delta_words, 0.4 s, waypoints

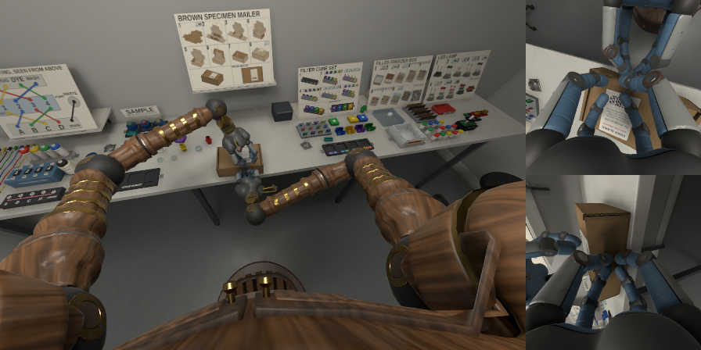R -79 730 500, -19 39 90, -64 65 -41, 15, tips 0 -17 178, 18 0 179, 0 18 178, -18 0 179. L -71 669 544, 38 91 -15, -40 1 -92, 34, tips 0 27 179, 26 0 179, 0 -27 179, -28 3 180. Base. Head -8 56. Camera 769, 0 83 56, 100 0 0

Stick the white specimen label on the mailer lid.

R away 2 tipaway 0 open 6t500494503i500500500m500500500r500500500 L right 4 up 2 near 20 tipnear 1 close 1t500500500i500500500m500500500r484504505
